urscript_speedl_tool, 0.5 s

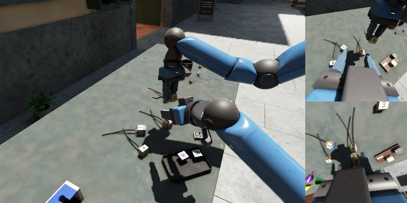R 76 411 620, -2 100 -10, 78 8 62, 30. L 73 380 475, -37 56 74, 90 2 43, 56. Camera 550, 1 58 81, 100 -1 0

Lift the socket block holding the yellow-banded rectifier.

speedl(in_tool([0.005, -0.133, -0.037, 0.01, -0.38, 0.45]), a=5) # right
rq_move(212) # right
speedl(in_tool([0.093, -0.008, 0.050, -0.02, 0.50, 0.04]), a=5) # left
rq_move(104) # left
